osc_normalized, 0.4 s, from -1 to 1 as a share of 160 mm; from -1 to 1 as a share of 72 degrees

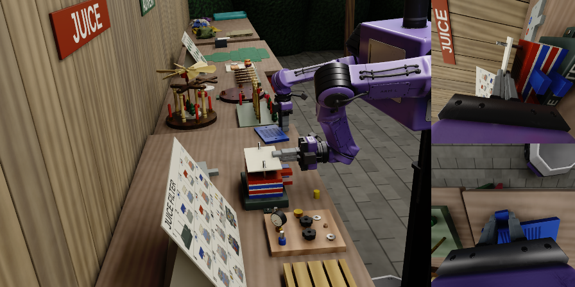R 279 -513 864, 1 0 -100, -5 100 0, 26. L 446 -35 972, 99 -14 0, 0 0 -100, 3. Base. Camera 761 1123 1548, -10 -91 -40, -99 15 -8

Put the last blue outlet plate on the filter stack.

[0.000, 0.000, 0.000, 0.000, 0.000, 0.000, 1.00, 0.003, 0.004, -0.061, 0.009, 0.083, -0.003, 1.00, 0.000, 0.000, 0.000]
